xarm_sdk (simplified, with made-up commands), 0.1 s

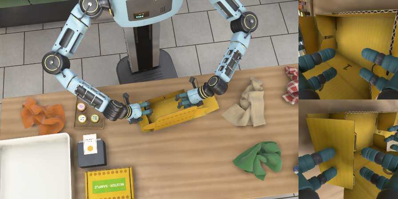R 479 -129 93, -1 61 -79, -2 79 61, 36, tips 19 -26 111, 19 26 111, -19 26 111, -19 -27 111. L 476 34 79, -3 -73 -68, -4 68 -73, 36, tips 19 26 111, 19 -26 111, -19 -26 111, -19 26 111. Base. Camera 863 -200 1411, -32 7 -94, 27 96 -2
right.set_servo_cartesian([478.6, -128.7, 93.5, 142.6, 0.3, -179.0])
right.set_gripper_position(276)
right.move_thumb(18.6, -26.3, 110.5)
right.move_index(18.6, 26.2, 110.7)
right.move_middle(-18.6, 26.4, 110.7)
right.move_ring(-18.6, -26.5, 110.8)
left.set_servo_cartesian([475.7, 34.3, 79.2, -133.1, -3.1, -179.8])
left.set_gripper_position(276)
left.move_thumb(18.9, 26.3, 110.6)
left.move_index(18.6, -26.1, 110.7)
left.move_middle(-18.6, -26.4, 110.7)
left.move_ring(-18.6, 26.5, 110.7)
base.move(0.0, 0.0, 0.0)

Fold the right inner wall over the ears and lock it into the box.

right.set_servo_cartesian([478.1, -92.7, 109.3, 136.0, 0.1, -179.0])
right.set_gripper_position(280)
right.move_thumb(18.6, -26.7, 110.3)
right.move_index(18.6, 26.2, 110.6)
right.move_middle(-18.6, 26.6, 111.1)
right.move_ring(-18.6, -26.9, 110.7)
left.set_servo_cartesian([473.9, 33.5, 72.7, -131.8, -3.2, -179.4])
left.set_gripper_position(290)
left.move_thumb(18.9, 30.9, 112.9)
left.move_index(18.6, -26.4, 110.8)
left.move_middle(-18.6, -26.7, 110.8)
left.move_ring(-18.6, 32.7, 111.9)
